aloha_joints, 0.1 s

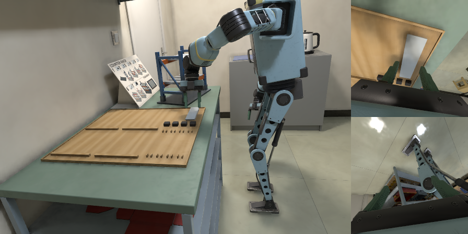R joints -17 8 28 53 64 -60 61, 28 -335 513, 17 52 -83, -77 60 22, 110. L joints 103 62 -124 107 -112 76 -39, 392 437 902, 0 34 -94, -100 1 1, 54. Torso joints 513. Base. Camera 196 1519 1271, 24 -90 -36, -97 -22 -10
[1.794, 1.091, -2.157, 1.867, -1.951, 1.328, -0.689, 0.49, -0.288, 0.132, 0.491, 0.924, 1.109, -1.051, 1.062, 1.00, 0.513, 0.000, 0.000, 0.000]

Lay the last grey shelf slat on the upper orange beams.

[1.771, 1.088, -2.159, 1.849, -1.964, 1.302, -0.682, 0.49, -0.288, 0.132, 0.491, 0.924, 1.110, -1.051, 1.062, 1.00, 0.512, 0.000, 0.000, 0.000]
